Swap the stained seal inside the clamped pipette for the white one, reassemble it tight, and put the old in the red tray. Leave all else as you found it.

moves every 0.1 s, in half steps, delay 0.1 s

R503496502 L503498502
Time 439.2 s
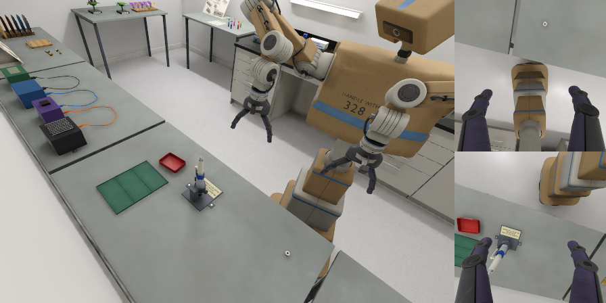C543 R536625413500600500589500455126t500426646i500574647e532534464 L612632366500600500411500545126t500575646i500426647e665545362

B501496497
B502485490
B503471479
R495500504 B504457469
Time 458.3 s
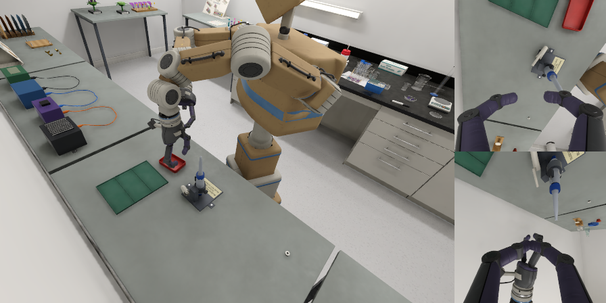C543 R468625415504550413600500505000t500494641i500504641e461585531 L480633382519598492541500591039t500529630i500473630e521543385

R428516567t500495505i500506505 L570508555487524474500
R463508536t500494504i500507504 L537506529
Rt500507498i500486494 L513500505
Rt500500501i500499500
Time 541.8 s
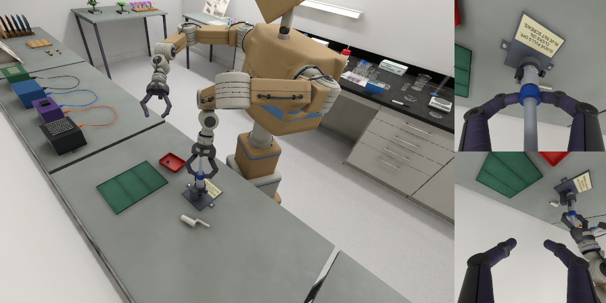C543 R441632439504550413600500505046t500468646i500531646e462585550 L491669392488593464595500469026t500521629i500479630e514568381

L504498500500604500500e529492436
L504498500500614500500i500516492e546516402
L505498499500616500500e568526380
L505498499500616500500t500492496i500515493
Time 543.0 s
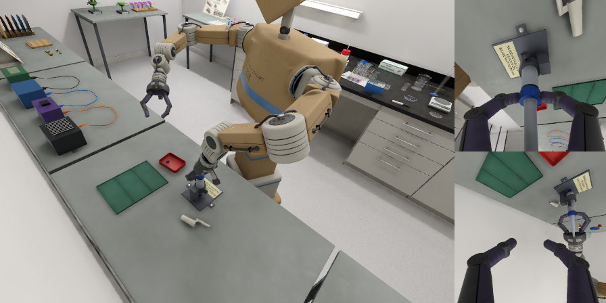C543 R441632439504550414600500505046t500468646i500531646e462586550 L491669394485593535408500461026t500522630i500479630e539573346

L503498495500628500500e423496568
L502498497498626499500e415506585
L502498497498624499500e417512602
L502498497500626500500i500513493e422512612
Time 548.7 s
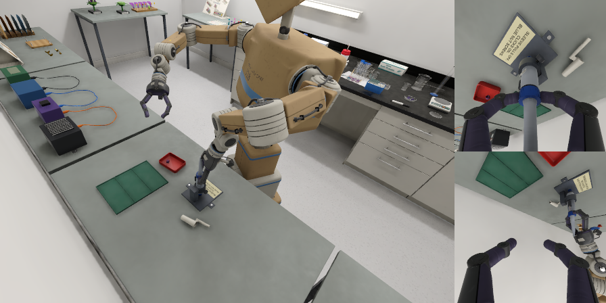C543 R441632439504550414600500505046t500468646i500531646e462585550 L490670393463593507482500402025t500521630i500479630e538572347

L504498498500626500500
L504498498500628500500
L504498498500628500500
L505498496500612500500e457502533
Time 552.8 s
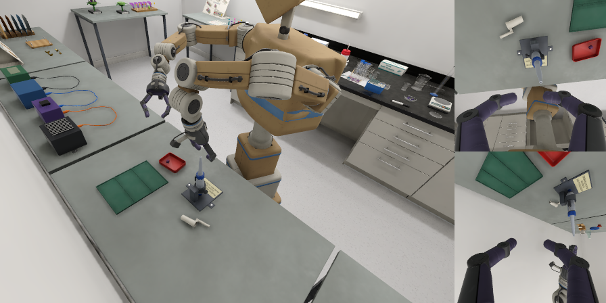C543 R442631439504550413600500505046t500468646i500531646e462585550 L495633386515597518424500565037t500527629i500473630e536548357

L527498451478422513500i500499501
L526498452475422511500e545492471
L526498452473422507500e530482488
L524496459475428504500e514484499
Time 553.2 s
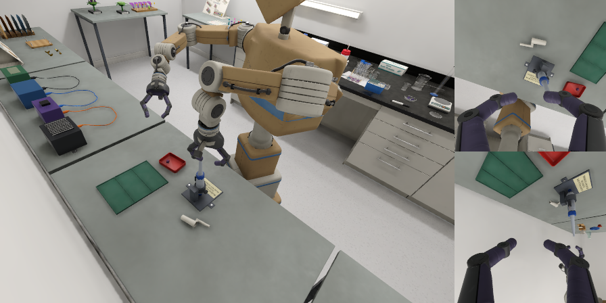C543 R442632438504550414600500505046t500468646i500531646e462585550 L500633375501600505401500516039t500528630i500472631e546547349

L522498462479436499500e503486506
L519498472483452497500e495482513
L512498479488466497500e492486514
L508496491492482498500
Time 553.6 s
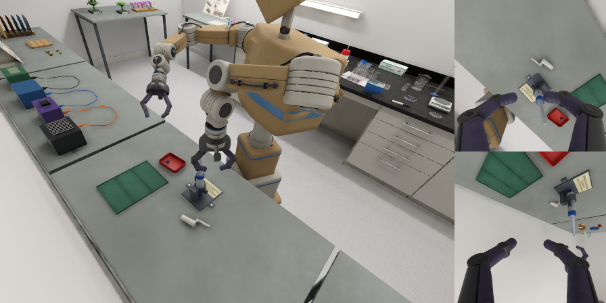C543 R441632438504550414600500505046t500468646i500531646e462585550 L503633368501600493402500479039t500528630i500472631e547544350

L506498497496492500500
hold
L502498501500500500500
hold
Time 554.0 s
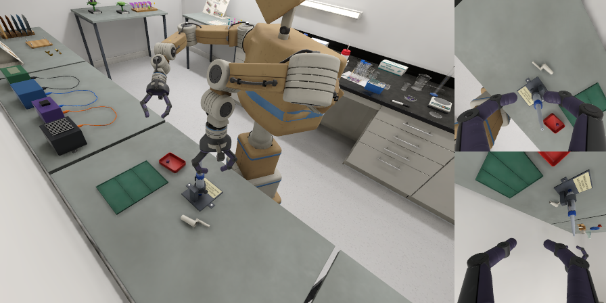C543 R442632439504550414600500505046t500468646i500531646e462585550 L504633368502600491403500476039t500528630i500472631e547543351

hold
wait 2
L502496504
hold
hold
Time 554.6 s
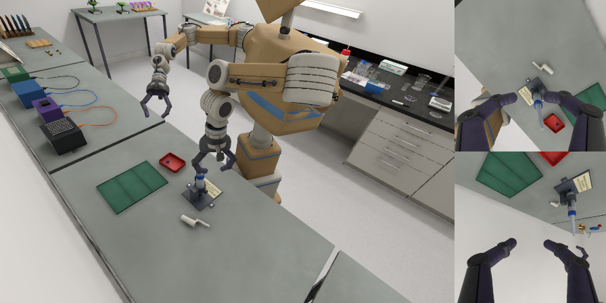C543 R441632439504550414600500505046t500468646i500531646e462586550 L504633368502600491403500476039t500528630i500472631e547543351

hold
B501499495
B505495482
L501498503 B510489464
B514484448
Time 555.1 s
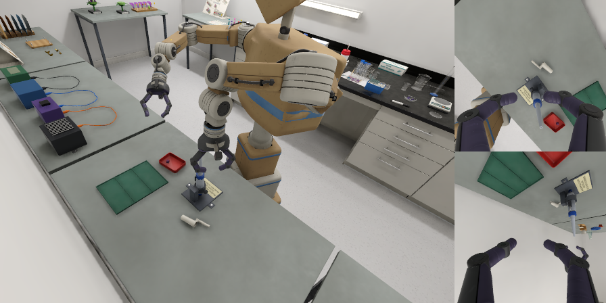C543 R440631443501550414600500502046t500468646i500531646e464586556 L499633370502600492402500479039t500528630i500472631e538543353

B516482439
B516481436
B515482441
B512486453
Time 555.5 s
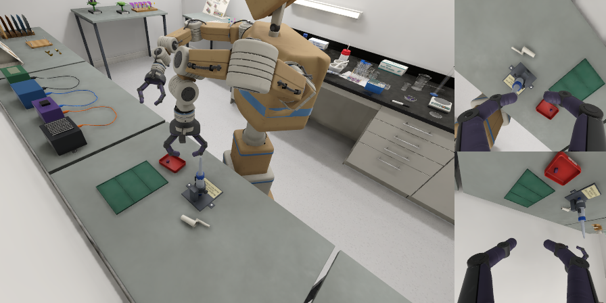C543 R427632470487550414599500485046t500468646i500531646e471586577 L474633388501600491400500496039t500528630i500472631e510543364

B508492472
hold
hold
hold
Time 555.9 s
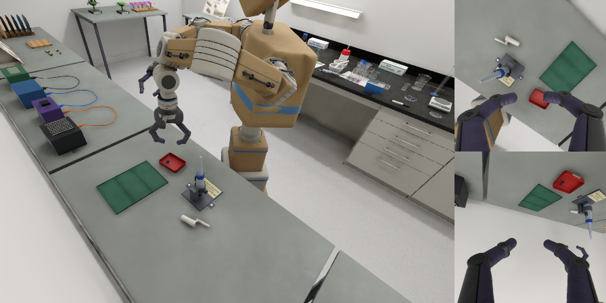C543 R424632481481550415598500478046t500468646i500531646e474585583 L465633397500600491400500503039t500528630i500472631e502543368

hold
hold
hold
hold
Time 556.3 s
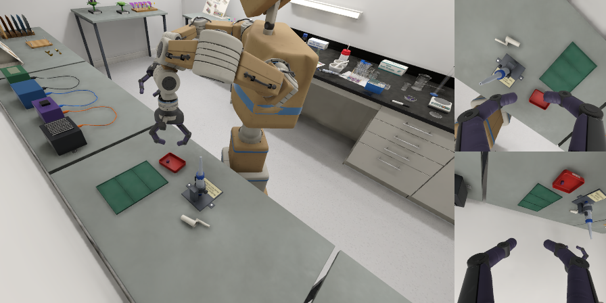C543 R424632481481550416598500478046t500468646i500531646e474586583 L465633396500600491400500503039t500528630i500472631e502543368

hold
L505506491497494501500
L507518483493486500500
L510538467487472499500
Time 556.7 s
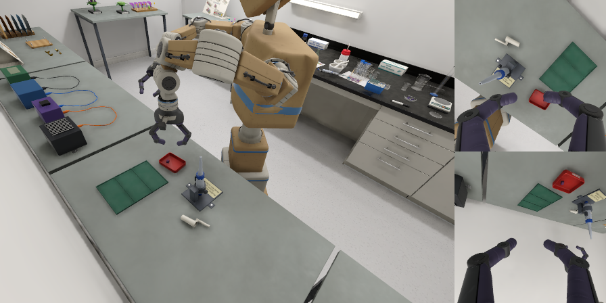C543 R424632481481550416598500478046t500468646i500531646e474586583 L465634395500599490400500500039t500528630i500472631e501544368

L513556450480460498500
L516572433473446495500
L520584423470438492500
L523592421469438489500
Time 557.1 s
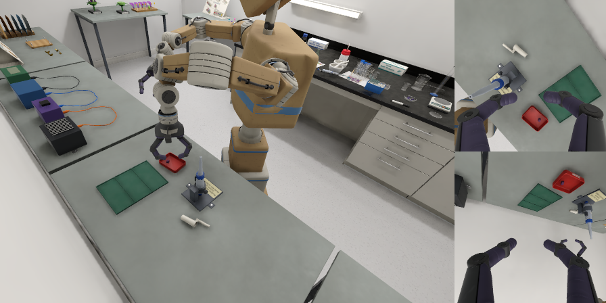C543 R424632481481550416598500478046t500468646i500531646e474585583 L468647384509597476405501469039t500528630i500472631e495553370

L527592427473442486500
L528588440478452487500
L531582451483462490500
L536580463486472492500
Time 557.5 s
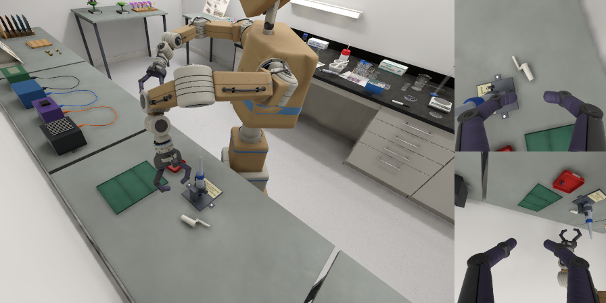C543 R424632481481550416598500478046t500468646i500531646e474585583 L473665369529590467424501435039t500528630i500472631e488569374

L538580471489480491500e485572521
L537574477492486493500e489564519
L533568483494488494500e493558519
L526552487495492497500e496550514
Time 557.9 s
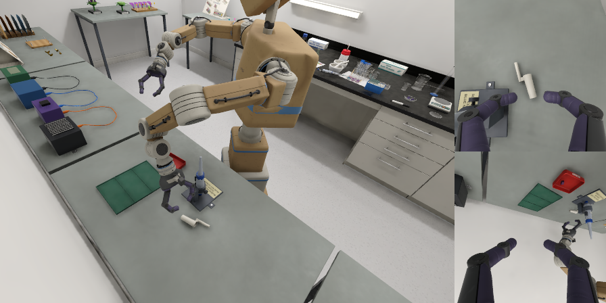C543 R424632481481550416598500478046t500468646i500531646e474586583 L480682363540585466434500425039t500528630i500472631e486583377

L518534492497496498500e503540506
L511518497498498499500e505528503
L508506498e501518503
hold
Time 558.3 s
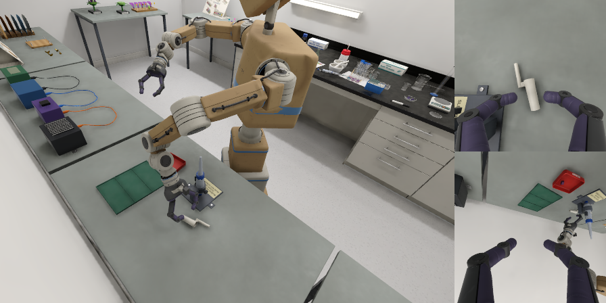C543 R424632481481550416598500478046t500468646i500531646e474585583 L483689362542584465436500423039t500528630i500472631e487589377

hold
hold
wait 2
L500506500500492500500
L499516497500482500500
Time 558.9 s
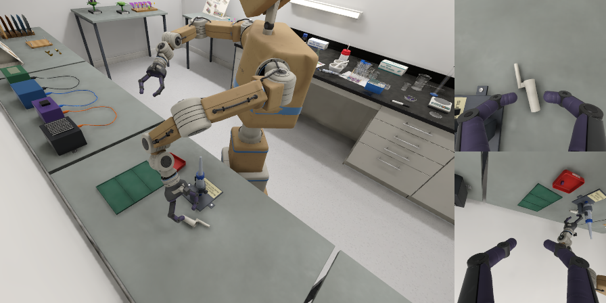C543 R424632481481550416598500478046t500468646i500531646e474585583 L484689362542584465437500423039t500528630i500472631e487589378

L499528497500476500500
L499534497501474503500t500499500i500501500
L501534498501482503500t500496499i500505498
L503530499t500499500i500501500
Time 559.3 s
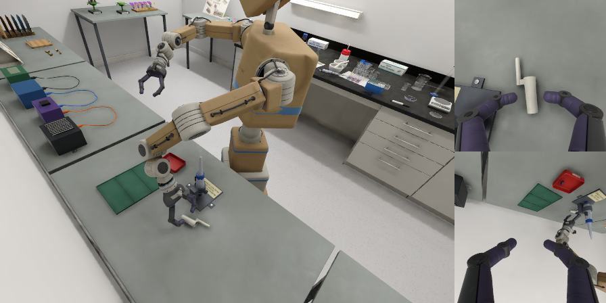C543 R424632481481550416598500478046t500468646i500531646e474586583 L483696361547584473451500413038t500528630i500473631e487598382

L502524501t500495499i500507498
L502518501t500497501i500504501
L504510500
Lt500498501i500504501
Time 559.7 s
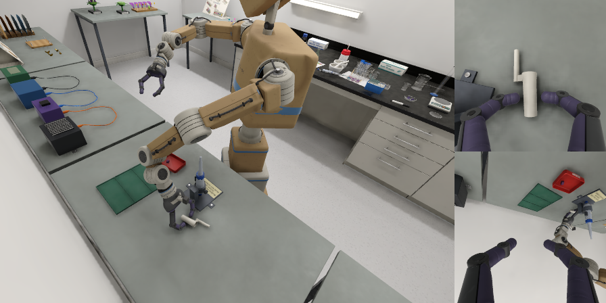C543 R424632481481550416598500478046t500468646i500531646e474585583 L483701361548584474452500412028t500523630i500478630e487602385

Lt500497500i500505500
L504498500
Lt500497500i500505500
Lt500497500i500505500
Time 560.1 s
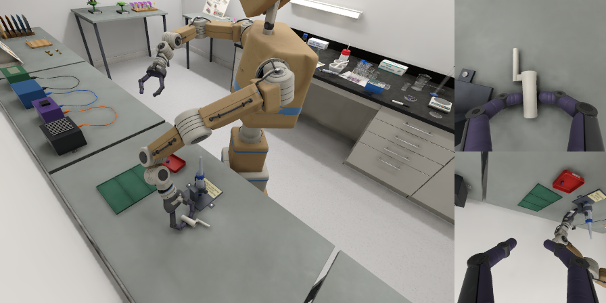C543 R424632481481550416598500478046t500468646i500531646e474586583 L483701361547584474452500412021t500520630i500483630e487602385

Lt500497500
Lt500501500i500501500
Lt500492495i500514492
Lt500484490i500525482
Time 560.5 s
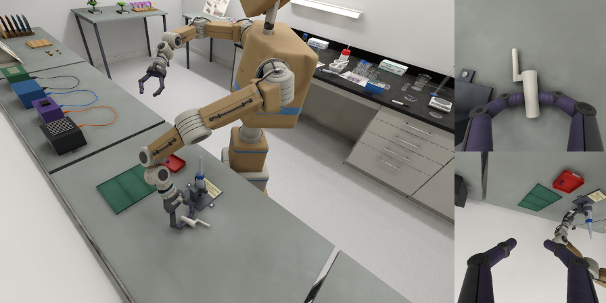C543 R424632481481550416598500478046t500468646i500531646e474586583 L483701361547584474452500413016t500519629i500486630e487602385

Lt500481488i500528478
Lt500485492i500522485
L503496502t500487494i500519489
Lt500490496i500515492
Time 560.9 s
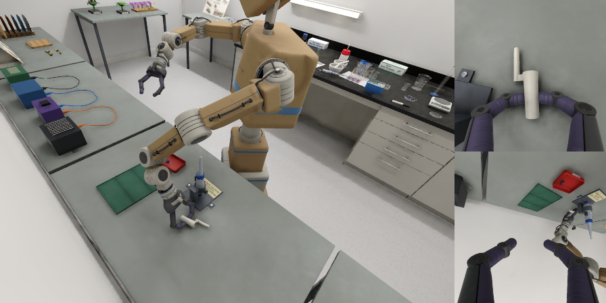C543 R424632481481550416598500478046t500468646i500531646e474586583 L483701361547584474452500412013t500517628i500487629e487603385

L504494500
L504484500
L504472500
L503458502
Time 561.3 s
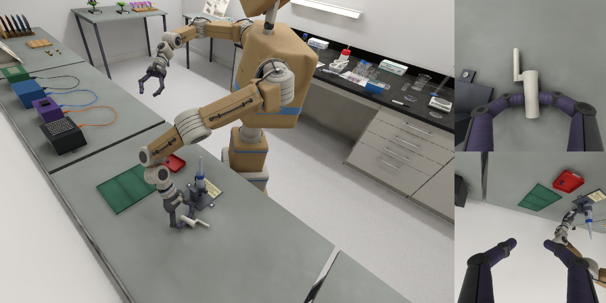C543 R424632481481550416598500478046t500468646i500531646e474586583 L483699361547584474452500413014t500518629i500487630e487600383

L504452500
L503448502502498501500
L501444503502496504500
L497434505504494509500
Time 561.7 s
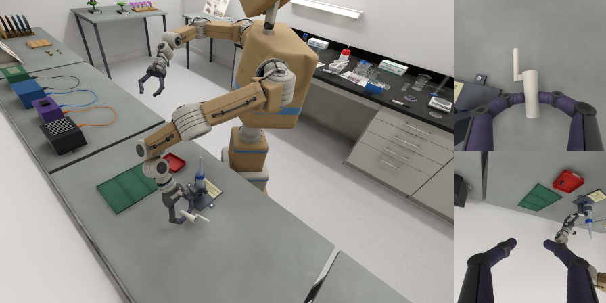C543 R424632481481550416598500478046t500468646i500531646e474586583 L482689361546585475452500412014t500518629i500487630e488591376

L492420509508490514500
L488402512511488520500t500488494i500517490
L485394514513486526500t500486492i500521487e548412438
L484390516512484528500t500484491i500524484e552416447
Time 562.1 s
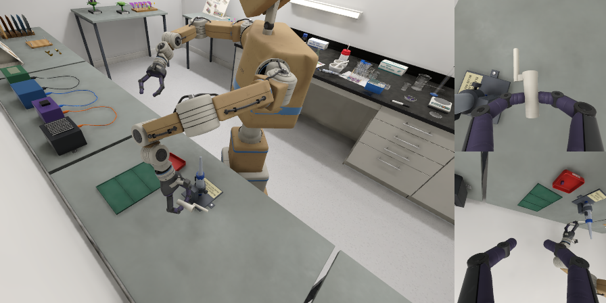C543 R424632481481550416598500478046t500468646i500531646e474585583 L479671363535592484459499409014t500517629i500487630e496574363

L482388519513482529500t500482489i500526481e555416458
L480388526513482529500t500481488i500529478e559428463
L477390531512480530500t500479486i500531475e559434470
L476396537508478533500e554444479
